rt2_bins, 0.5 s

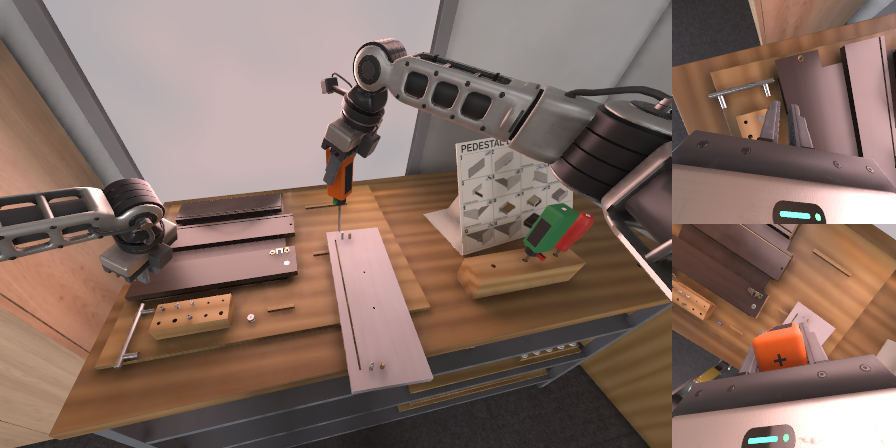R 584 -56 274, 23 27 -93, 76 -65 0, 42. L 485 336 124, 15 39 -91, 93 -37 0, 13. Base. Camera 124 -8 541, 75 -8 -66, -10 -99 0

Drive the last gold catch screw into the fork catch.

0 128 127 128 128 128 128 181 128 127 128 128 128 128 224 128 128 162
